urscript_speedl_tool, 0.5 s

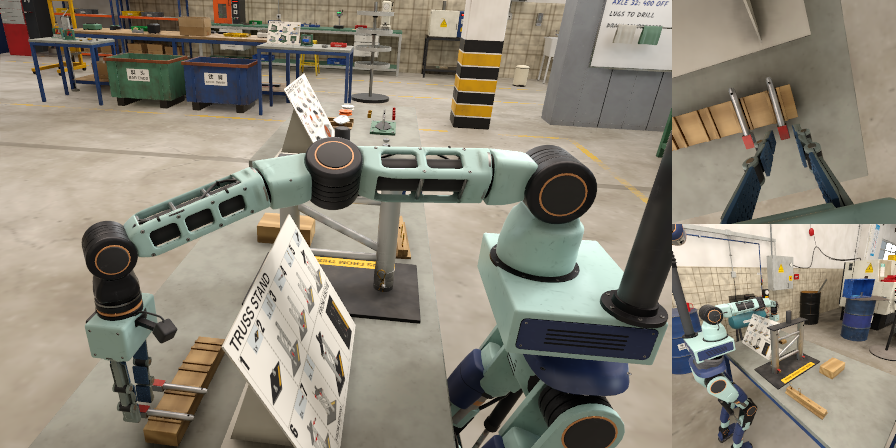R -305 612 598, 1 100 -1, -13 0 -99, 32. Base. Camera 671, 2 42 91, 100 -4 0

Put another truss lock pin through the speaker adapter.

speedl(in_tool([0.001, 0.000, 0.030, 0.00, 0.00, 0.00]), a=5)
rq_move(195)
set_base([0.000, 0.000, 0.000])
